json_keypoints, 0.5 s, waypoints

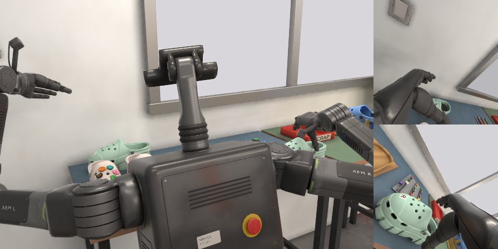R 305 -560 138, 37 -42 -83, 91 -3 42, 96, tips 15 -12 123, 21 106 124, 4 106 125, -13 107 122, -28 104 102. L 564 230 360, 21 -90 -38, -98 -21 -3, 96, tips 15 12 123, 21 -106 124, 4 -106 125, -13 -107 122, -28 -104 102. Base. Camera -500 295 509, 87 -41 -27, -43 -90 -3
{"right": {"points": [259.8, -509.9, 237.2, 252.1, -558.5, 113.3, 357.1, -562.0, 162.5], "thumb": [15.0, -12.0, 123.1], "index": [21.1, 105.7, 124.2], "middle": [4.0, 106.3, 125.3], "ring": [-12.5, 106.7, 121.6], "little": [-28.1, 104.4, 102.2]}, "left": {"points": [539.3, 338.3, 405.5, 507.6, 217.9, 357.8, 620.9, 242.6, 361.5], "thumb": [15.0, 12.0, 123.1], "index": [21.1, -105.7, 124.2], "middle": [4.0, -106.2, 125.3], "ring": [-12.6, -106.9, 121.5], "little": [-28.1, -104.4, 102.2]}, "base": [0.0, 0.0, 0.000]}

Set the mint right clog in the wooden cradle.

{"right": {"points": [327.1, -530.7, 208.5, 289.9, -577.8, 89.6, 403.6, -581.6, 112.0]}, "left": {"points": [539.8, 338.1, 404.8, 508.2, 217.7, 357.1, 621.5, 242.4, 360.9]}, "base": [-0.2, -0.1, 0.000]}
